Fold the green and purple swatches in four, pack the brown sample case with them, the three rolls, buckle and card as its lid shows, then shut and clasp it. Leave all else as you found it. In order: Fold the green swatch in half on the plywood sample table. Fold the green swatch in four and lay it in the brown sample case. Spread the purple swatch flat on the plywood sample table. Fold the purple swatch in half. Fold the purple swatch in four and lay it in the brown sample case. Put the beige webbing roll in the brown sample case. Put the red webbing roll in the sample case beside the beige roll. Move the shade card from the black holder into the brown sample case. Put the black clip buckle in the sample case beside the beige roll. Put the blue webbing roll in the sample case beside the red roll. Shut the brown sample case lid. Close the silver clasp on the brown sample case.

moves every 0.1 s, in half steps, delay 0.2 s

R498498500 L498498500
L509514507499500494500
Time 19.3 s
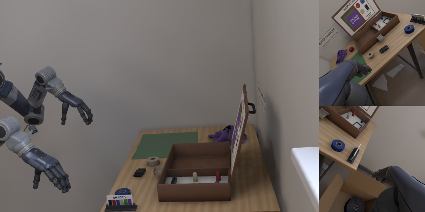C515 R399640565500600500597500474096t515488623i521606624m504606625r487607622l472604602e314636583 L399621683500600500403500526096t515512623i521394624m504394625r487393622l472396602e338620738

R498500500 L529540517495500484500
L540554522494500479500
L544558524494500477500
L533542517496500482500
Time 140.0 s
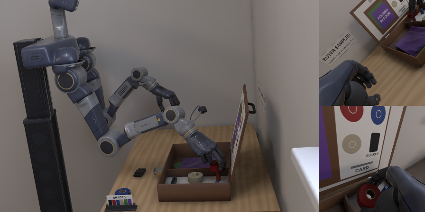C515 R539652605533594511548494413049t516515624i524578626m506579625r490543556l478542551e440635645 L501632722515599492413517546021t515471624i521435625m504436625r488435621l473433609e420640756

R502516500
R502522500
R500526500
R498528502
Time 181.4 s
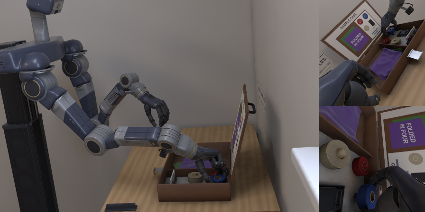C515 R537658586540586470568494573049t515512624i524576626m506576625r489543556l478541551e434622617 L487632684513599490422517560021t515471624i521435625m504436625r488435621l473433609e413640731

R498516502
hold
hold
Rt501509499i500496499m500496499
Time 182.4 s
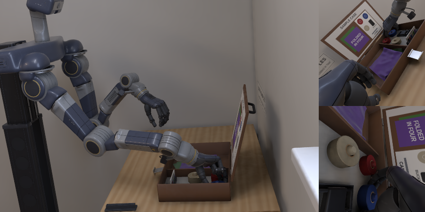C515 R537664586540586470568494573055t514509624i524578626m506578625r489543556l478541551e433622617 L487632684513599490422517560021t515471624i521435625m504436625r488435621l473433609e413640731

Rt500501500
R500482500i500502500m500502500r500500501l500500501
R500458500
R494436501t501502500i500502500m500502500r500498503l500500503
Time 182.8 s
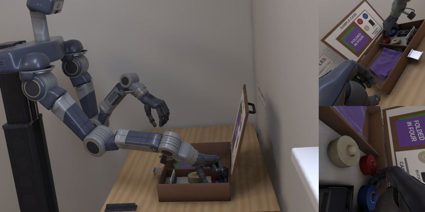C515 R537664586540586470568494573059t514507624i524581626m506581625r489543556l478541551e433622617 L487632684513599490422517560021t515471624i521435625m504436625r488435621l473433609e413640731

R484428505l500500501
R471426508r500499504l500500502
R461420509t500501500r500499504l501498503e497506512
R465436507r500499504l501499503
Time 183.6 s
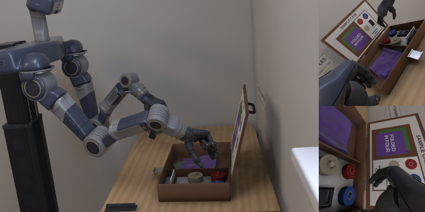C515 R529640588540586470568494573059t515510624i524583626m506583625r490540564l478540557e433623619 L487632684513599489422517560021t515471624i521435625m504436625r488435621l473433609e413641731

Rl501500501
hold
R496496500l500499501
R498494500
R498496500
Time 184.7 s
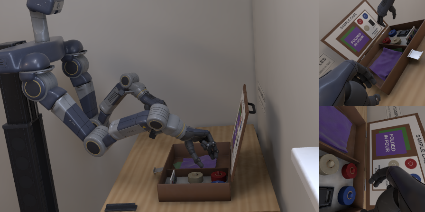C515 R529639587540586470568494573059t515510624i524583626m506583625r490540566l479539559e433623619 L487632684513599490422517560021t515471624i521435625m504436625r488435621l473433609e413641731

R489498491 B504506500
R487498489 B505508500
R483498487 B506510500
R481498484 B507510500
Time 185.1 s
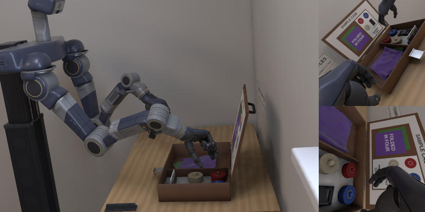C515 R529639587540586470568494573059t515510624i524583626m506583625r490540566l479539559e434624620 L489632685513599490422517560021t515471624i521435625m504436625r488435621l473433609e414641733

R480498480 B508511500
R480500478 B509512500
R480500478 B509513500
R478498478 B509513500
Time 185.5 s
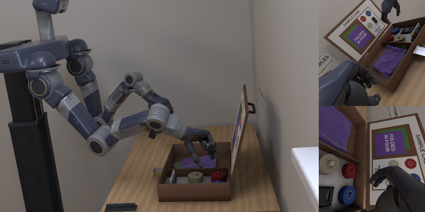C515 R529639587540586470568494573059t515510624i524583626m506583625r490540566l479539559e436624622 L492632689513599489422517560021t515471624i521435625m504436625r488435621l473433609e418641737

R478496478 B509513499
R478498478 B509512499
R480500478 B508512500
R482500480 B507511500
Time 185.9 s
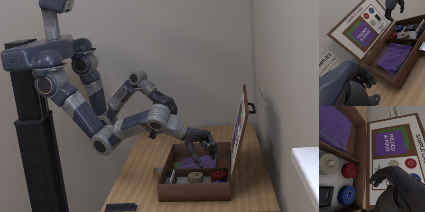C515 R529639587540586470568494573059t515510624i524583626m506583625r490540566l479539559e439625626 L497632695513599489422517560021t515471624i521435625m504436625r488435621l473433609e423641742

R481498484 B507510500
R483496487 B506508500
R487498489 B505507500
R491498489 B504506500
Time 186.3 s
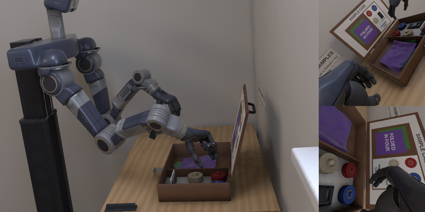C515 R529639587540586470568494573059t515510624i524583626m506583625r490540566l479539559e442625628 L501632699513599489422517560021t515471624i521435625m504436625r488435621l473433609e427641746

R493498493 B503504500
R496498498
hold
hold
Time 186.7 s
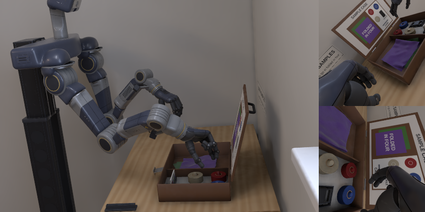C515 R530639587540586470568494573059t515510624i524583626m506583625r490540566l479539559e444625629 L503632701513599489422517560021t515471624i521435625m504436625r488435621l473433609e429641749

hold
hold
R500490502502502500500t500501500i500499500m500499500
R506446503510516501500t500509500i500491500m500495500
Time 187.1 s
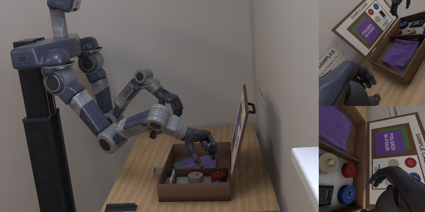C515 R530639587540586470568494573059t515510624i524583626m506583625r490540566l479539559e444625629 L503632701513599490422517560021t515471624i521435625m504436625r488435621l473433609e429641749

R512398501518532504500t500510500i500490500
R518378502522538504500t500505500i500495500m500495500
R524378500524540504500t500503500i500497500m500495500
R539382495524540504500t500499500m500498500
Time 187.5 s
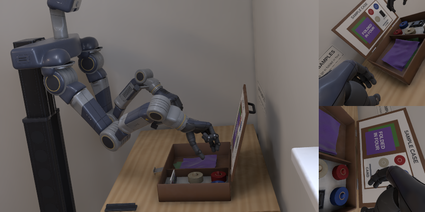C515 R531629587535589471577490563047t515516624i524576626m506580625r490540566l479539559e448622629 L503632701513599490422517560021t515471624i521435625m504436625r488435621l473433609e429641749

R551388488524540504500t500504499i500496499m500498499
R556390485522540504500t500502500i500499500m500498500
R557392485522540504500t500505499i499497499m500497499
R559404487522540502500t500500501i500501500m500498500
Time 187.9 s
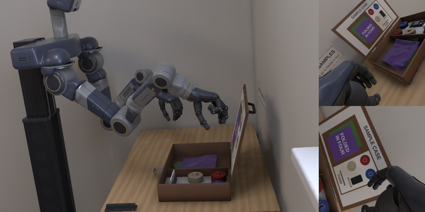C515 R539603585525595479592484535041t515519624i524573625m506576625r490540566l479539559e461606625 L503632701513599489422517560021t515471624i521435625m504436625r488435621l473433609e429641749

R563428487522540502500t500499500
R573482490524542502500m500500501
R575530494524540502500
R548536498514524501500
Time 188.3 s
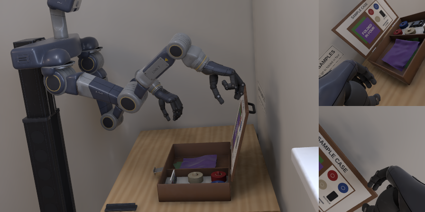C515 R552584582516598489599484503037t515521624i524572625m506573625r490540566l479539559e469582621 L503632701513599489422517560021t515471624i521435625m504436625r488435621l473433609e429641749

hold
R498504502
hold
R498506504
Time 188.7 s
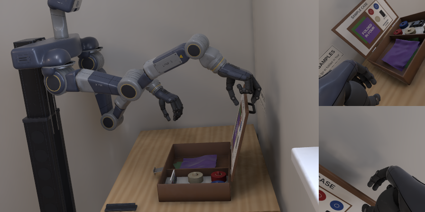C515 R563588582513599498598487483038t515520624i524573625m506573626r490540566l479539559e470574620 L503632701513599490422517560021t515471624i521435625m504436625r488435621l473433609e429641749

R498526504
R494546503500502500500
R482544504500502498500
R465528507499500494500
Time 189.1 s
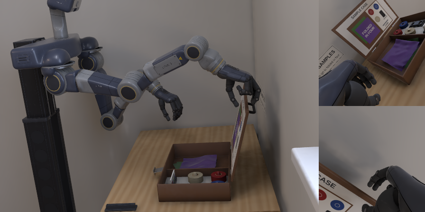C515 R563591582514599497598486483038t515520624i524573625m506573626r490540566l479539559e470576621 L503632701513599489422517560021t515471624i521435625m504436625r488435621l473433609e429641749

R441504513499500492500e489572531
R420486517499500490500
R410484518498496482500
R408492520496492476500
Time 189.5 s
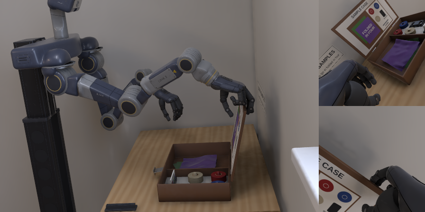C515 R556597583518598497597482483039t515520624i524574625m506574626r490540566l479539559e468591626 L503632701513599490422517560021t515471624i521435625m504436625r488435621l473433609e429641749

R408504518496490472500
R408514516497490470500
R410522516497490470500
R412528519496490472500
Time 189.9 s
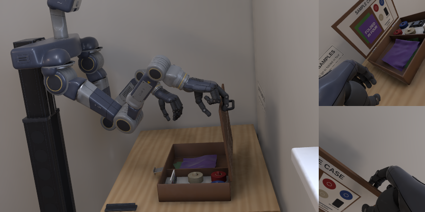C515 R537596587535594495593465487039t515520624i524574625m506573626r490540566l479539559e460610632 L503632701513599489422517560021t515471624i521435625m504436625r488435621l473433609e429641749

R416536517498492472500
R423544513500492474500
R429552512500490476500t500502500
R433556512500490476500
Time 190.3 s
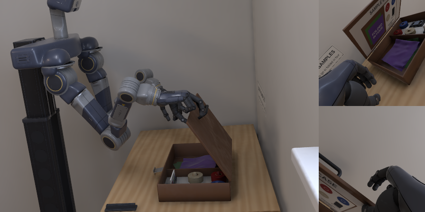C515 R517603591558582496582442495040t515519624i524573625m506573626r490540566l479539559e439631640 L503632701513599489422517560021t515471624i521435625m504436625r488435621l473433609e429641749

R437562511500490480500
R443566509501490484500
R451568508501492486500t500503500
R459570509501492488500
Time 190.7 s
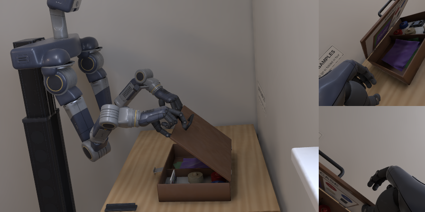C515 R505614593569573499573431500040t515519624i524573625m506573626r490540566l479539559e422639645 L503632701513599489422517560021t515471624i521435625m504436625r488435621l473433609e429641749

R465568507501492492500
R472562504501494494500t500503500
R478556504501494494500
R482552504
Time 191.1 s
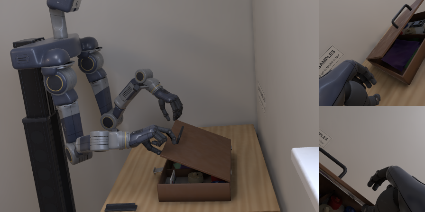C515 R495630595575566504566425504039t515520625i524573625m506573626r490540566l479539559e402642650 L503632701513599489422517560021t515471624i521435625m504436625r488435621l473433609e429640749

R486544503
R490540503
R490536503
R490534503
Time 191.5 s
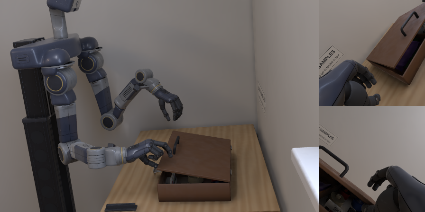C515 R492640595577564506564423505038t515521625i524573625m506573626r490540566l479539559e397642651 L503632701513599490422517560021t515471624i521435625m504436625r488435621l473433609e429640749

R486522505
R484510505
R482504504
R482504504t499502499
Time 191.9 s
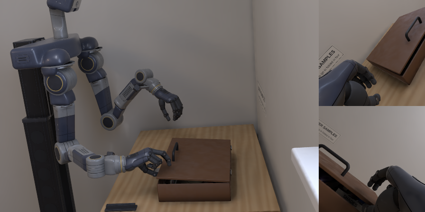C515 R490647596576564506564423505038t515521625i524573625m506573626r490540566l479539559e393642652 L503632701513599490422517560021t515471624i521435625m504436625r488435621l473433609e429640749

R478506504t499501499
R473508506
R463508509t500498500e461494505
R457504510e455492504
